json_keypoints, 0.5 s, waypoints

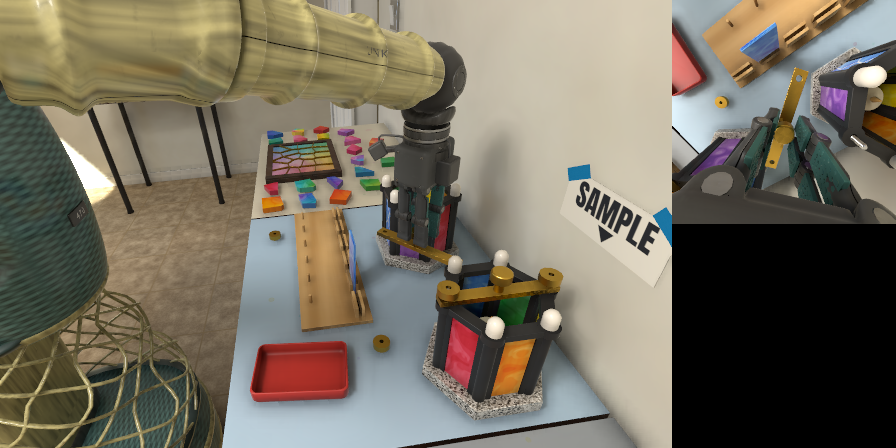R 823 -192 142, 0 0 -100, 75 66 0, 23. Camera 650 -690 480, 7 84 -53, 99 -11 -5
{"arm": {"points": [823.6, -192.2, 262.2, 807.1, -206.6, 142.2, 839.2, -178.1, 142.1]}}

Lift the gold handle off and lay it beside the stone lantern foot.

{"arm": {"points": [821.8, -192.2, 170.8, 811.6, -205.3, 50.9, 831.8, -180.8, 50.8]}}
